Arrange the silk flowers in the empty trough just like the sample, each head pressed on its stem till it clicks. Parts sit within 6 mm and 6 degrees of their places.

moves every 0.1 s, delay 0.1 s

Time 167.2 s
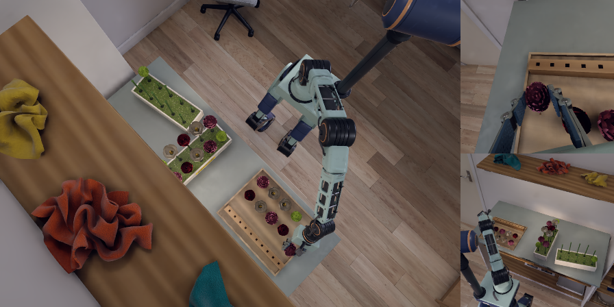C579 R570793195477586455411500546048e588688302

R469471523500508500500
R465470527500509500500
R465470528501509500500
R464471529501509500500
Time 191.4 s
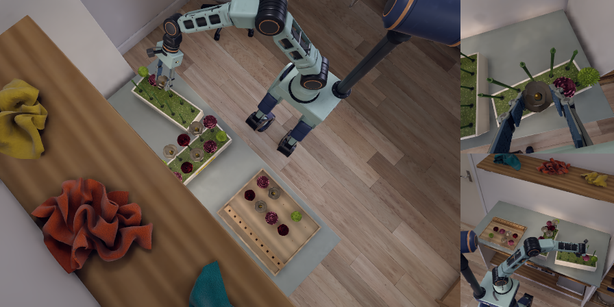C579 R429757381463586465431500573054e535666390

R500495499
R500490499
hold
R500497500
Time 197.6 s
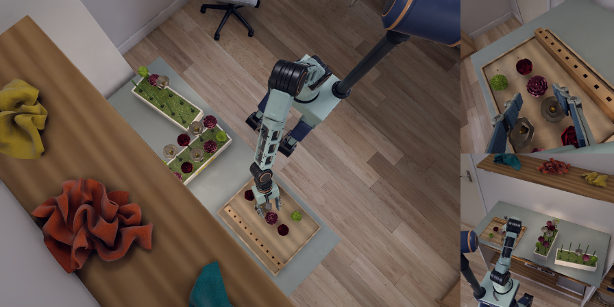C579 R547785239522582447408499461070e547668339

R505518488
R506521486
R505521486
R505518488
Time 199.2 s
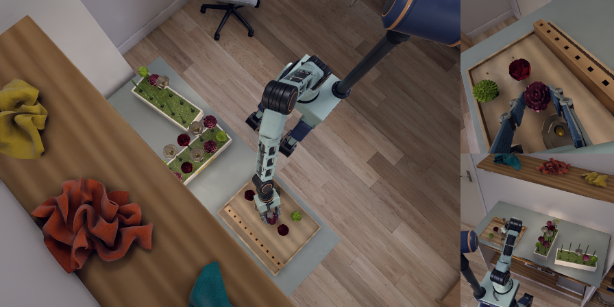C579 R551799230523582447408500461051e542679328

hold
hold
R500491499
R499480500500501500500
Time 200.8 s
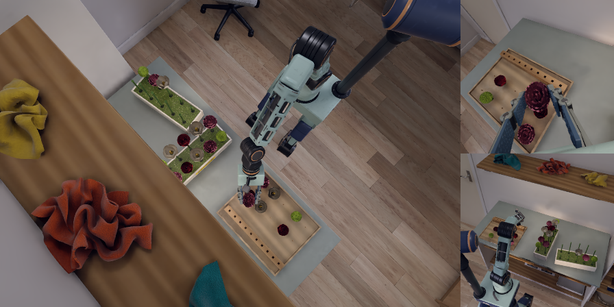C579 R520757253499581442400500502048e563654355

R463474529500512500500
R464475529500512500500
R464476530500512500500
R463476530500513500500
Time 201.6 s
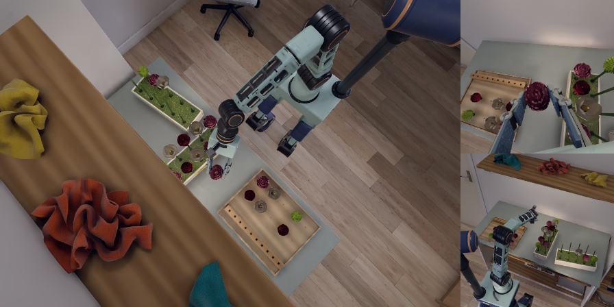C579 R488735280478582447408501538048e570649366

R463480534500514500500
R463483534500515500500
R463484536500515500500
R465486535500515500500
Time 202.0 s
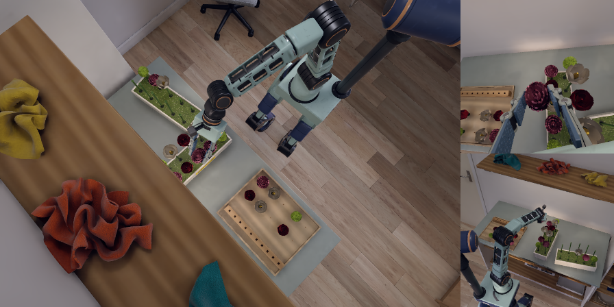C579 R472726295467582453418500557048e571649368

R464488536500515501500
R463490538501515501500
R464492538501515500500
R463494538500516500500
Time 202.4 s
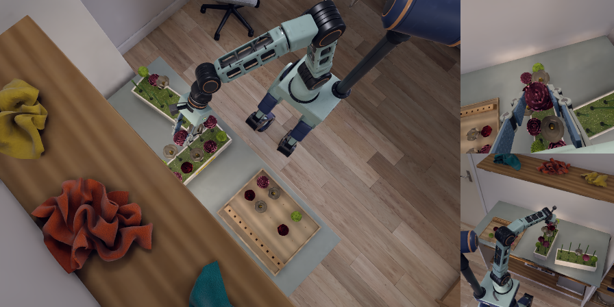C579 R458721309458582460431500572048e568650368

R464497539500516501500
R464499539500515501500
R464501539500515501500
R464504540500515500500
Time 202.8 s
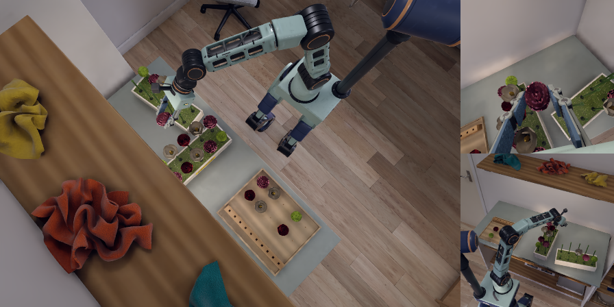C579 R441719329450582472452500588048e561652367

R465506540500515500500
R465509540500515501500
R466511539500514501500
R466512539500514501500
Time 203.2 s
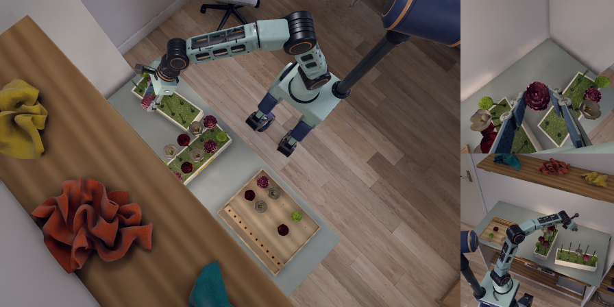C579 R425722346445582484473500596048e551656366

R466515540500514501500
R467517539501514501500
R467519538501514500500
R468521537500513500500
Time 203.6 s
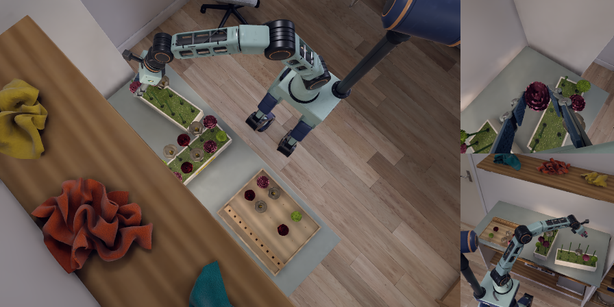C579 R413727362443582494491500600048e539664365

R469525537500513501500
R472526534500513501500
R475530530500514501500
R480531523500512501500
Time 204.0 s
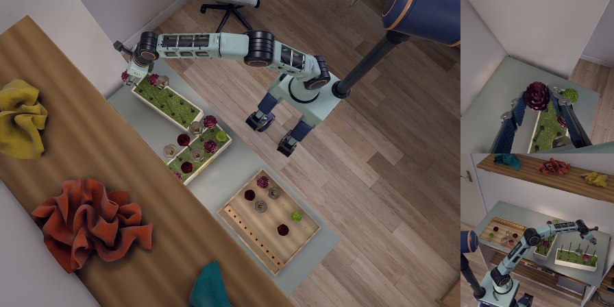C579 R398738380443582508514500599048e524676366

R488525515501509501500
R495518508501506501500
R499509501500503501497
R500503500
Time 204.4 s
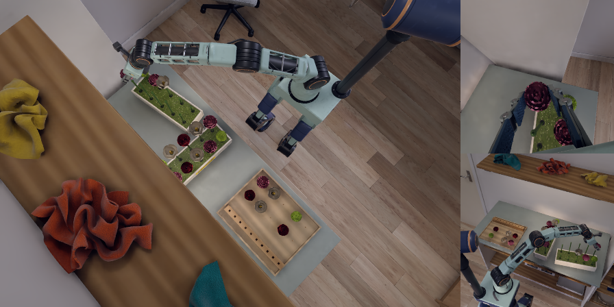C579 R392749387444582516528500596050e517685365

hold
hold
hold
hold
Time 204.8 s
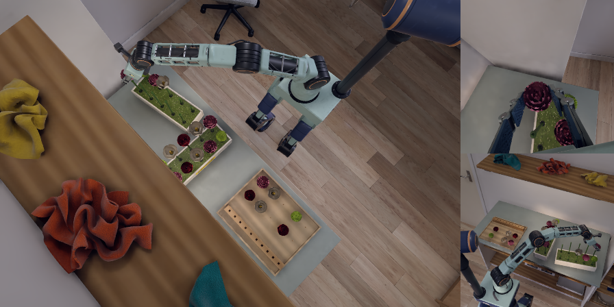C579 R392750387444581517529500596054e517685365

R499504501
R499508501
R499509501
R500507500
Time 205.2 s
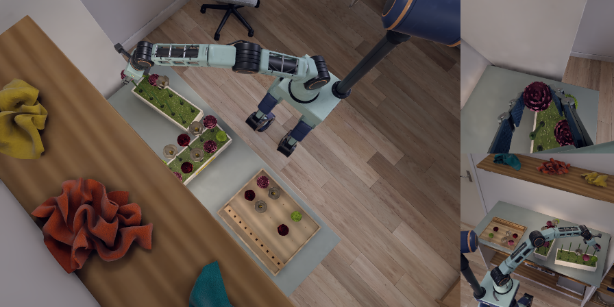C579 R391752387444581517529500596055e517686365

R500508500
R500509500
hold
R500501500
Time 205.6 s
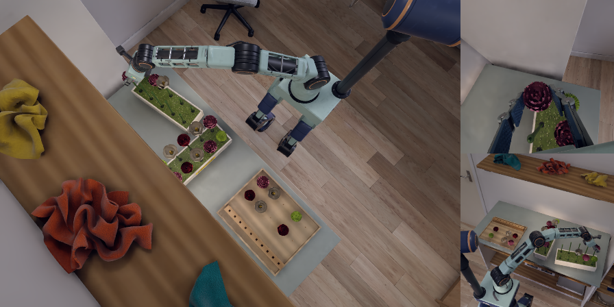C579 R391755388444581517529500596055e517687365

hold
hold
R500504500
R500508500
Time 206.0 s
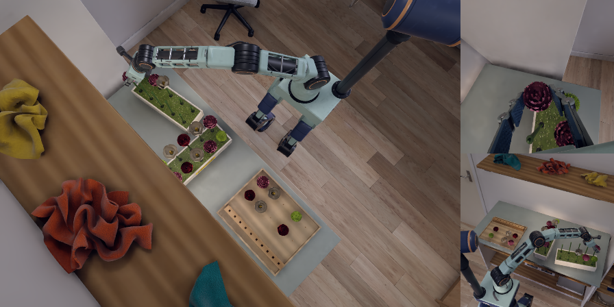C579 R391756388444581517529500596056e517687365

R500509500
R501510499
hold
hold
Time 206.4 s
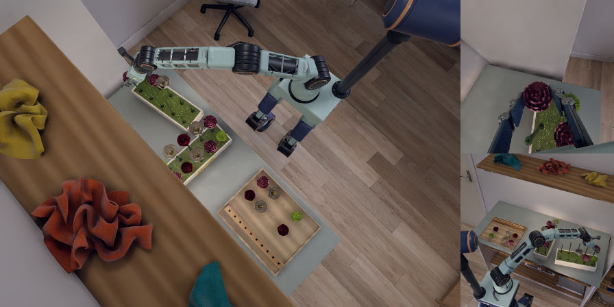C579 R391757388443580517529500596056e517687364

R500505499
R501501499
R501495499
R501490499
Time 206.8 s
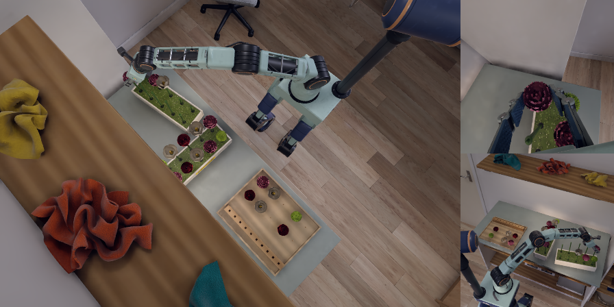C579 R391757388444581517529500596056e517687364

R501491500
R500496500
hold
R500500499
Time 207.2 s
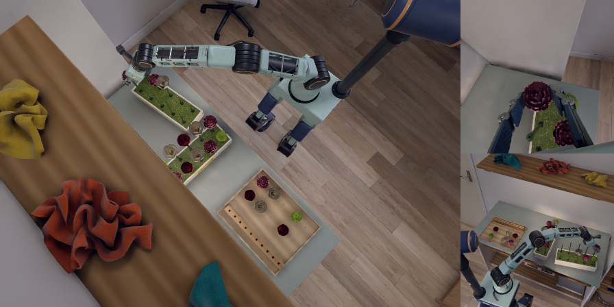C579 R392754388444581517529500596056e517686365

R500500499499500500500
hold
hold
R500506499
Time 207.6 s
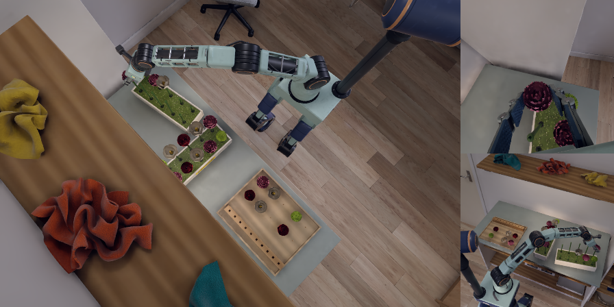C579 R392754388445581517529499596056e517686365

R500511499499500500515
R500509499
R500502500
hold
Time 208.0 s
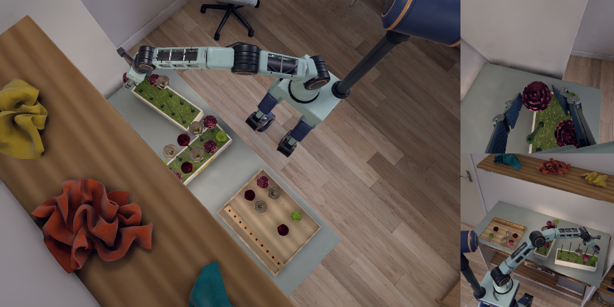C579 R391757387445582517529500596071e516687365

hold
hold
hold
hold
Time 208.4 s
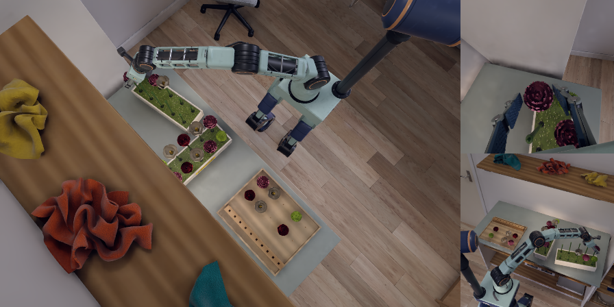C579 R392757387445582516529500596071e517687365

R507494498
R515488495e514483490
R519483492
R520483488
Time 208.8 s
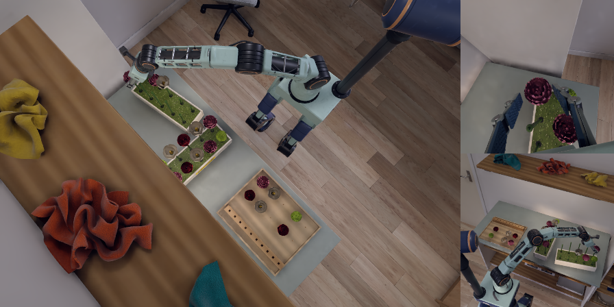C579 R396754386444581516529500596071e519683363

R522482479
R524479467
R526478461
R528479460
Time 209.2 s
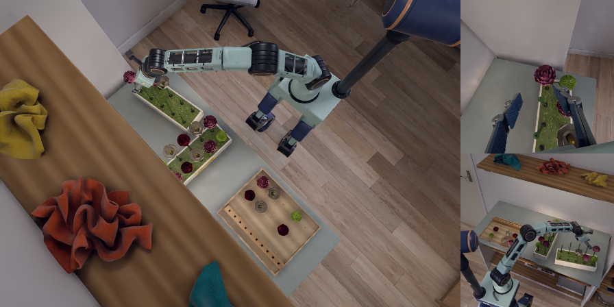C579 R406745375444581516528501596071e529674357

R530480459501498500500
R530481459501496499500
R530482459500496499500
R531483459500495499500
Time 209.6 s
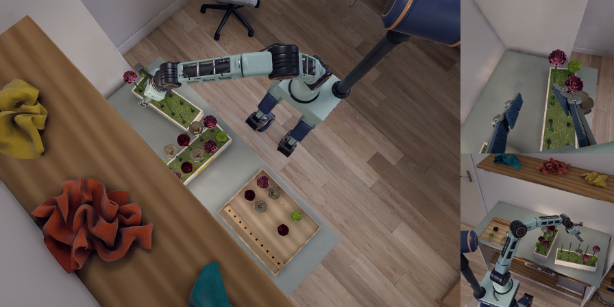C579 R417737359444581515526500597071e543666349

R534484458500494499500
R534486459500495499500
R534488458500494499500
R534490458500494499497
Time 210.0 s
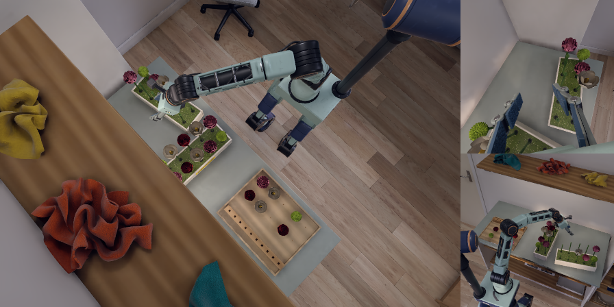C579 R431730341443582511518500598071e556659347

R535492460500494498497
R536494459500493498500
R535496460500493499500
R537499459500493499500
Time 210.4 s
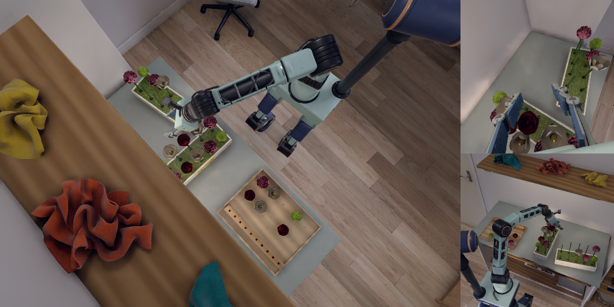C579 R448727320443582504507500600068e567655348

R537502460500492499500
R538504460499492499500
R538507461499492498500
R537509462500492498497
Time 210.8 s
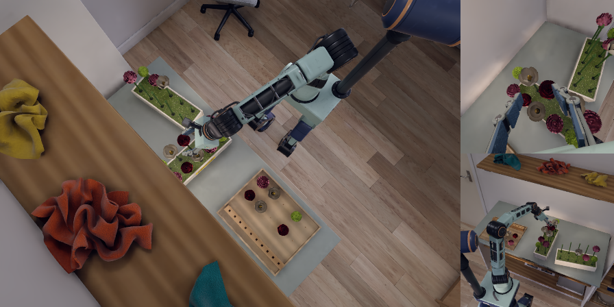C579 R465728302444583497495500600068e576652350

R537512463500492499500
R538514463500492499500
R539516464500492499500
R538519465500492499500
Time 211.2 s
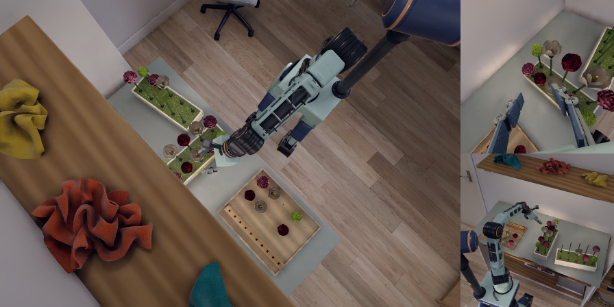C579 R481733286446584491483500599065e581651350

R538520466500492499500
R538521466500492499500
R538523467500492499497
R538524469500492499500e511505486
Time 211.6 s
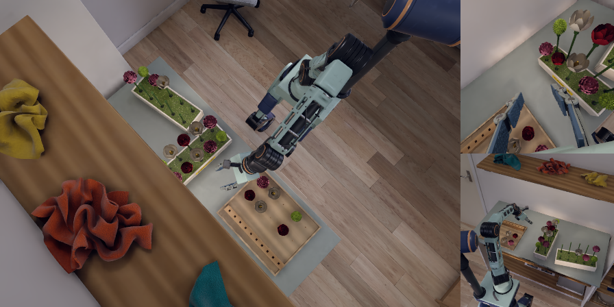C579 R497742271448584485471500596065e585652346

R539524469500492499500
R539524470500492499500
R538525472500493499500
R539525472500493499500
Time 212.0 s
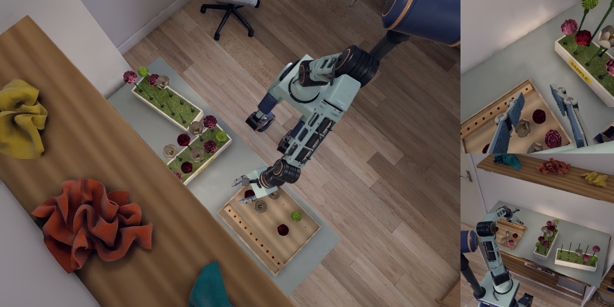C579 R514753257451585479460500592062e590655340

R540525472500492499500
R540525473500493499500
R541525473500493499500
R542525474500493499500
